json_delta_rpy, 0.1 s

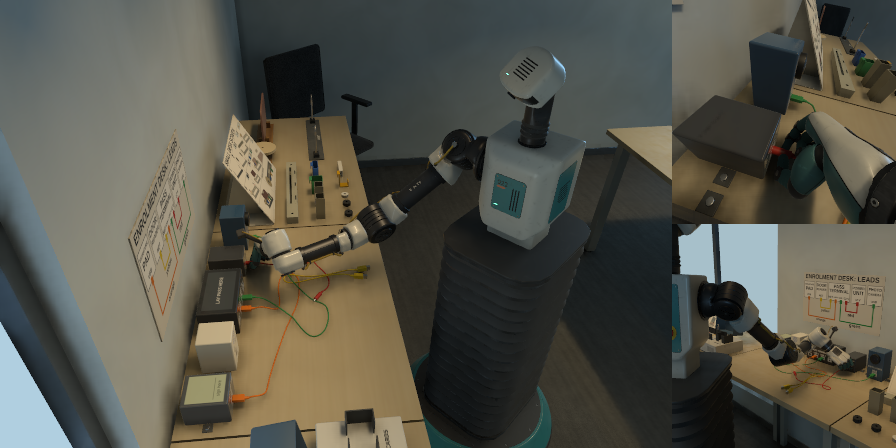R 500 -618 19, 34 -31 -89, -68 -74 0, 0, tips 18 35 106, 19 56 108, 7 45 63, -11 43 56, -22 41 51. Base. Camera 1156 472 1048, -57 -59 -58, -72 70 -1

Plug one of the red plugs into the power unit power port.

{"arm": {"position": {"x": 0.0, "y": 1.3, "z": 0.0}, "thumb": {"thumb_x": -0.7, "thumb_y": -3.8, "thumb_z": 3.4}, "index": {"index_x": -1.0, "index_y": 2.6, "index_z": 2.7}}, "base": {"forward": -0.2, "left": 0.2, "turn_left": 0.0}}
